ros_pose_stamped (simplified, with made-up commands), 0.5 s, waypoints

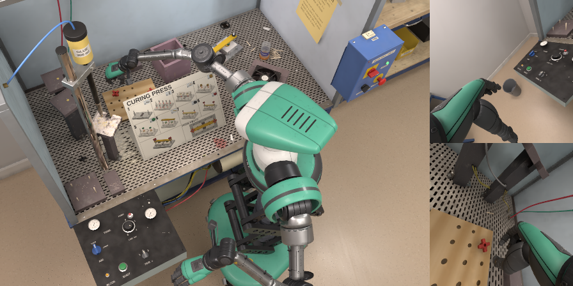R 546 -678 90, -5 -19 -98, 98 -21 -1, 15, tips 15 26 124, 15 67 125, 6 44 74, -10 40 66, -21 39 60. L 410 314 254, 0 0 -100, -100 0 0, 96, tips 15 12 123, 21 -106 124, 4 -106 125, -13 -107 122, -28 -104 102. Base. Camera 490 709 1758, -16 -49 -86, -97 25 4
right_pose: {position: {x: 0.5461, y: -0.6776, z: 0.0903}, orientation: {x: 0.774, y: 0.625, z: -0.078, w: 0.058}}
right_gripper: {position: 0.0146}
right_thumb: {thumb_x: 0.0147, thumb_y: 0.0259, thumb_z: 0.1243}
right_index: {index_x: 0.0151, index_y: 0.0672, index_z: 0.1253}
right_middle: {middle_x: 0.0062, middle_y: 0.0438, middle_z: 0.0741}
right_ring: {ring_x: -0.0097, ring_y: 0.0400, ring_z: 0.0658}
right_little: {little_x: -0.0213, little_y: 0.0390, little_z: 0.0595}
left_pose: {position: {x: 0.4103, y: 0.3142, z: 0.2541}, orientation: {x: -0.707, y: 0.707, z: 0.000, w: 0.000}}
left_gripper: {position: 0.0960}
left_thumb: {thumb_x: 0.0150, thumb_y: 0.0120, thumb_z: 0.1231}
left_index: {index_x: 0.0211, index_y: -0.1057, index_z: 0.1242}
left_middle: {middle_x: 0.0040, middle_y: -0.1062, middle_z: 0.1253}
left_ring: {ring_x: -0.0126, ring_y: -0.1069, ring_z: 0.1215}
left_little: {little_x: -0.0282, little_y: -0.1044, little_z: 0.1022}
base: {forward: 0.0000, left: 0.0000, turn_left: 0.000}

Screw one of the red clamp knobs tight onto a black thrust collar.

right_pose: {position: {x: 0.5616, y: -0.6644, z: 0.0336}, orientation: {x: 0.764, y: 0.636, z: -0.082, w: 0.067}}
right_gripper: {position: 0.0148}
right_thumb: {thumb_x: 0.0145, thumb_y: 0.0261, thumb_z: 0.1244}
right_index: {index_x: 0.0149, index_y: 0.0676, index_z: 0.1253}
right_middle: {middle_x: 0.0058, middle_y: 0.0440, middle_z: 0.0735}
right_ring: {ring_x: -0.0097, ring_y: 0.0400, ring_z: 0.0659}
right_little: {little_x: -0.0211, little_y: 0.0390, little_z: 0.0596}
left_pose: {position: {x: 0.4098, y: 0.3142, z: 0.2544}, orientation: {x: -0.707, y: 0.707, z: 0.000, w: 0.000}}
